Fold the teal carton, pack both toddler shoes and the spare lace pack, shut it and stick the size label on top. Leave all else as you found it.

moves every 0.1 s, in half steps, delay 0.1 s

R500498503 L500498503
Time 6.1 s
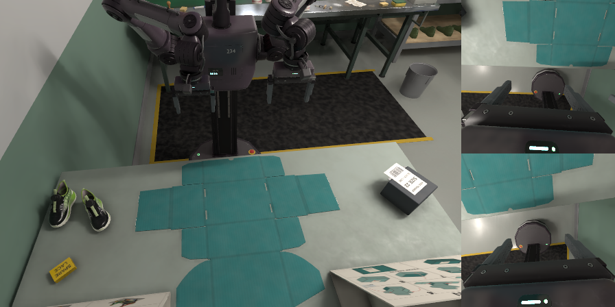C549 R464658437500600500400500494110e406586487 L541640428500600500400500495110e559579503

R500496503 L500496503
R499490502e502492497 L499490502e496492495
R499480502e502482497 L499480502e499482494
R499472502e502472497 L499472504e499474494
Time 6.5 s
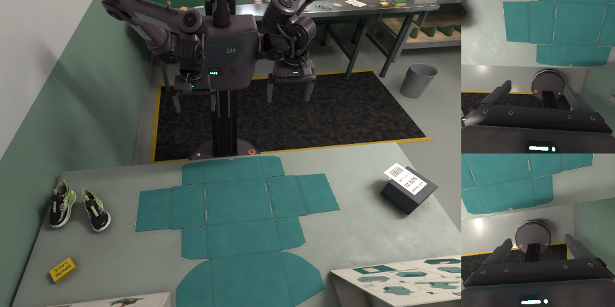C549 R464656437500600500400500494110e406585487 L541639428500600500400500495110e558578503

R500466503e502466497 L499466504e499468494
R500456503e504460498 L500456503e494462495
R500450503e506458499 L500448503e486458495
R499452502e506458499 L499450502e488458496
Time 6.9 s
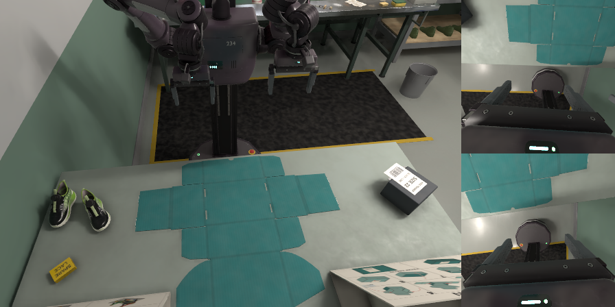C549 R464647437500600500400500494110e406577488 L541630428500600500400500494110e558571503

R498454503e504460498 L499456502e492460494
R499458504e502460497 L500460503e495462494
R500460503e502462497 L500460503e496462495
R500462503e504462495 L500462503e499462494
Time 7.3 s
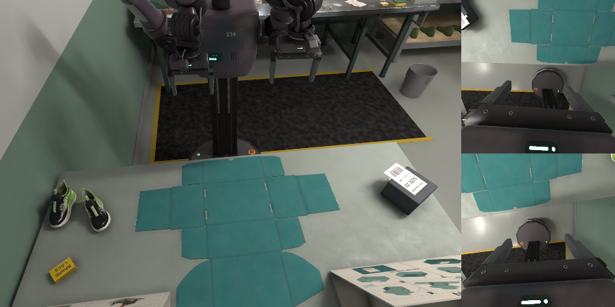C549 R464637437500600500400500494110e407568488 L541620428500600500400500494110e557561503

R500460503e504462495 L499460504e499462494
R500458503e504460498 L499458504e495462494
R499460502e504462498 L499458502e495462494
R499462502e504462495 L499462502e498462493
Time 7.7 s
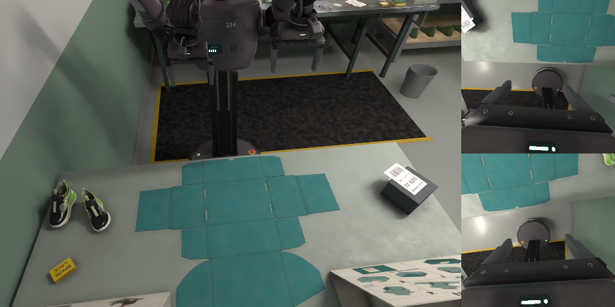C549 R464628437500600500400500494110e407559488 L541611428500600500400500494110e557552503

R500460503e504462495 L500460503e498462493
R500460503e502462497 L500460503e499462494
R499458504e502460497 L499460504e496462495
R499458504e502460497 L499458504e495460494
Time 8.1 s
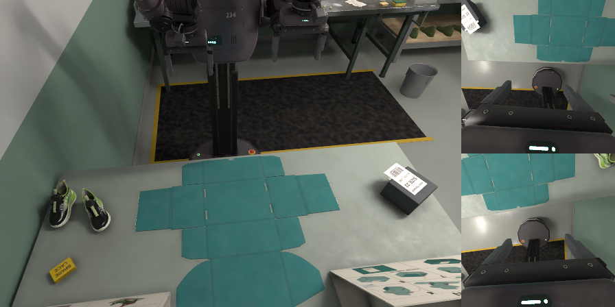C549 R464620437500600500400500494110e407550488 L541602428500600500400500494110e557543503

R500458503e504460495 L499458504e495460494
R499458502e504460495 L500458503e496462495
R499460502e502460497 L500460503e498462493
R500460503e502460497 L499460502e498462493
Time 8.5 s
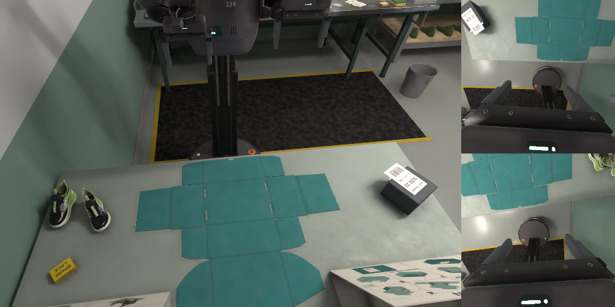C549 R464610437500600500400500494110e407540488 L541593428500600500400500494110e557534503

R500458503e502460497 L499460502e498462493
R500458503e504460495 L499458504e496460495
R499458504e502460497 L499458504e496460495
R498460503e502460497 L500458503e498462493
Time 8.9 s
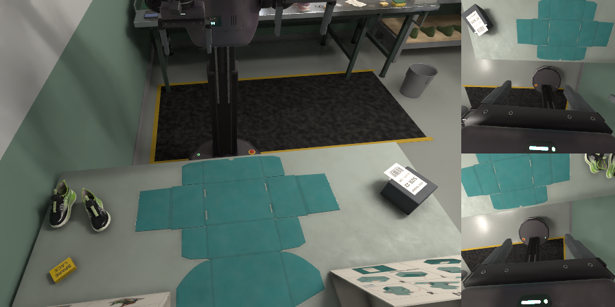C549 R464601437500600500400500494110e407531488 L541584428500600500400500494110e557525503

R499464502e502462494 L500464503e503464492
R500472503e500466493 L499474504e508468493
R500482503e502478494 L500482503e503478492
R500490503
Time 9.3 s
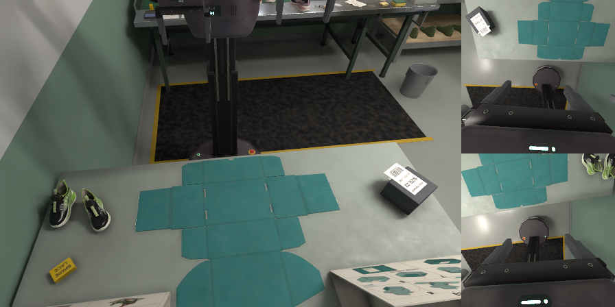C549 R464594437500600500400500494110e406523487 L541577428500600500400500495110e559516503

hold
L498498503
hold
hold
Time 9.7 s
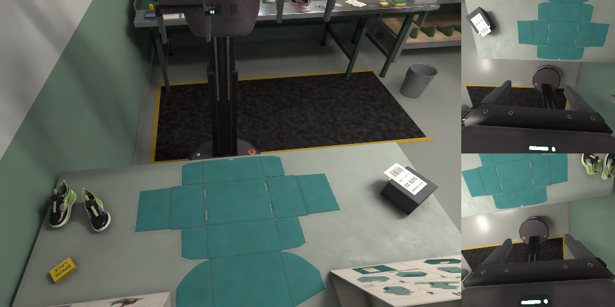C549 R464594437500600500400500494110e406521487 L541576428500600500400500494110e559515503

hold
B503500502
B510500508
B519500514
B528500520
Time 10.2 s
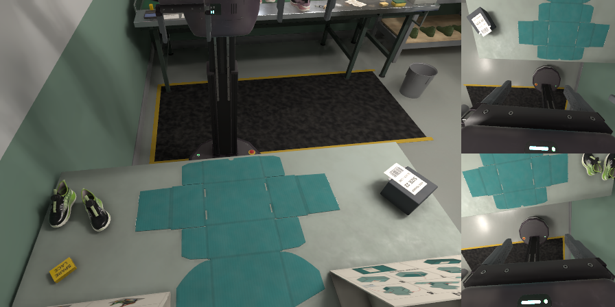C549 R465593436500600500400500493110e407521485 L542576428500600500400500493110e559515501

B535501525
R502502494 B540501529
B543501531
B544501532
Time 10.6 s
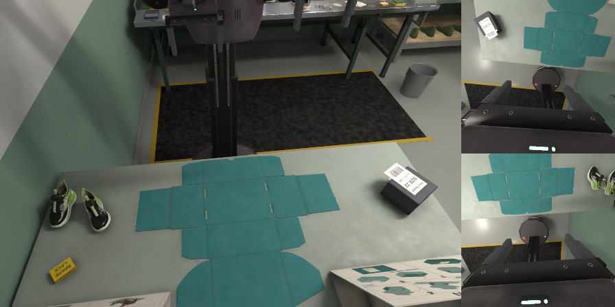C549 R475594418500600500401500486110e413522464 L552577416500600501401500486110e563515492

B542501531
B538501529
B533501525
B527501520
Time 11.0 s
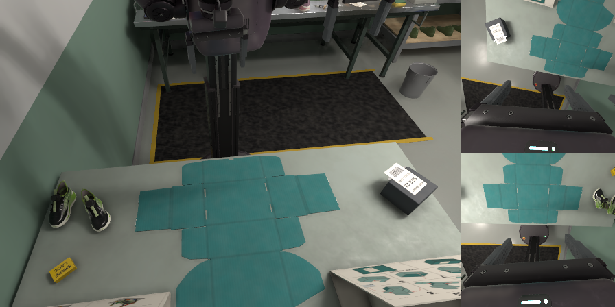C549 R489594399500600500403500476110e423521439 L566576405500600501403500477110e570515482

B520501515
B511500508
hold
hold
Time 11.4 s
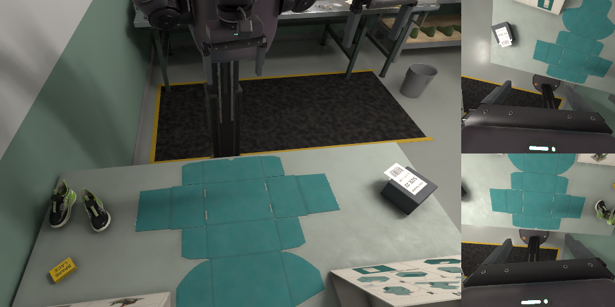C549 R497594390500600500404500472110e429521427 L574577399500600501404500472110e574515477

B500500500
L498502499
L503514487501502498500
L501522478501506498500
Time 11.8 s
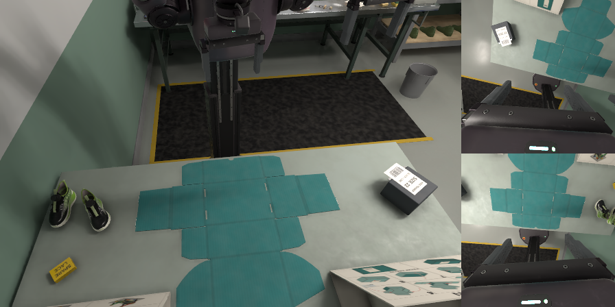C549 R496593392500600500404500472110e429521427 L573576401500600500404500472110e574515477

L498528476501510496500e507516470
L492536474499514494500e514522463
L489544469498516493500e514528455
L486552462498518493500e513534450
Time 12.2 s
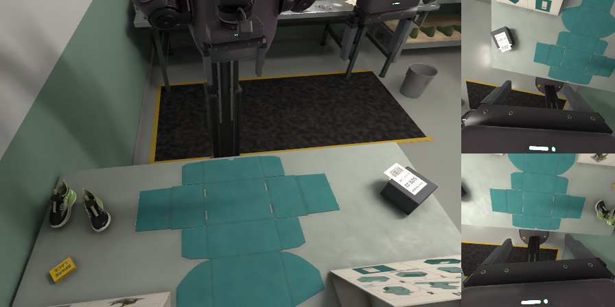C549 R497594390500600500404500472110e429521427 L573583394503600501402503479110e576518471

L484562452496518495500e515540444
L481572443494520495500e518548441
L475580441492520497500e518556441
L472582441490518500500e519564442
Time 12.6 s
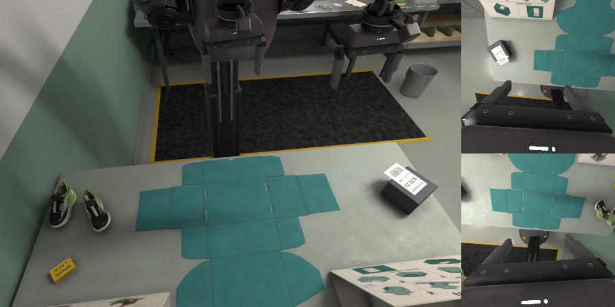C549 R497593391500600500404500472110e429521427 L569597383508600497400508494110e580526460

L468584443489518502500e521570443
L466586446486516502500e520576445
L464586448485512503500e518582451
L465588450484508505500e515588454
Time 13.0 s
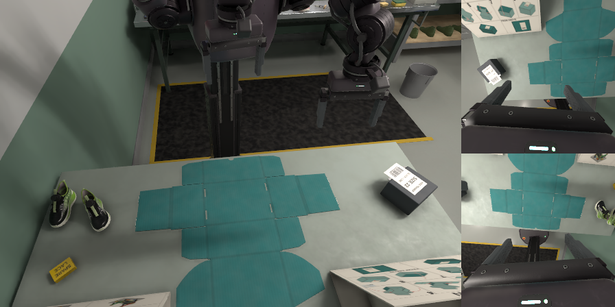C549 R497594391500600500404500472110e429521427 L563616369506599489400507507110e585541448

L468586453485504506500e514588463
L473582459485500506500e513590470
L480580464485496506500e511590476
L486576472486492505500e507592480
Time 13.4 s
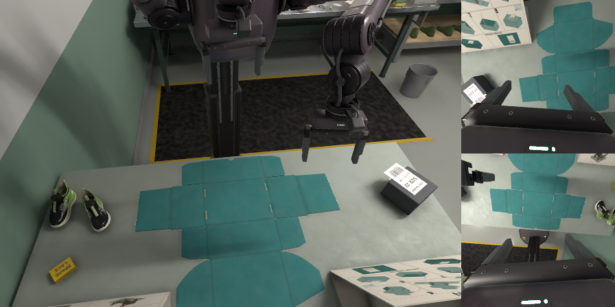C549 R497594391500600500404500472110e429521427 L555636358502598478401504509110e588560439

L493572480489490504500e507584490
L499568484491488506500e505578494
L504562488492488504500e503572500
L508556496493488502500e502560501
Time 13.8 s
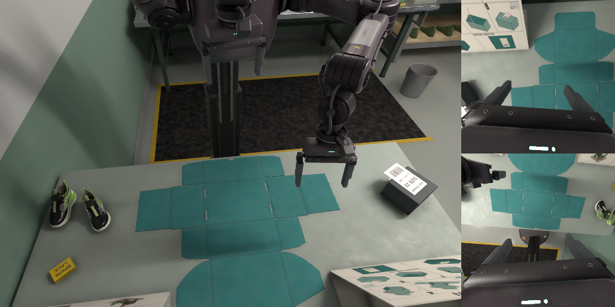C549 R497593391500600500404500472110e429521427 L554652352500595470400501502110e590579437

L510550500496488499500e499556504
L512540501496488499500e498544503
L509534504497490500500e499536504
L506522505498494499500e498528503
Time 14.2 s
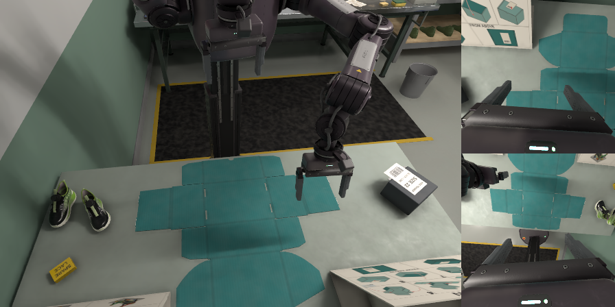C549 R497594391500600500404500472110e429521427 L556664351503594467400500492110e591591438

L505510504500496500500e496510499
L500504503500498500500e494506498
Le494504498
hold
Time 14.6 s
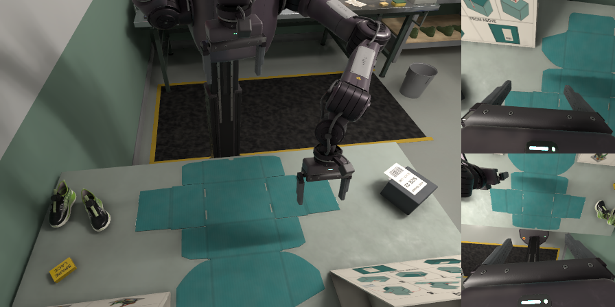C549 R497593391500600500404500472110e429521427 L557668351504594466401500488110e591595439

hold
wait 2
L499498504
L500496507
hold
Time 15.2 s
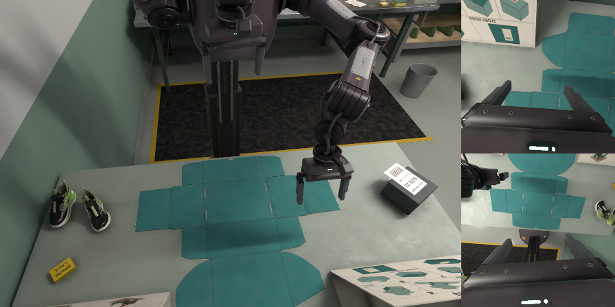C549 R497594391500600500404500472110e429521427 L557668352504594466401500489110e591595439

hold
hold
R499500502
R500504500500496500500 L499498502
R502512497501490498500
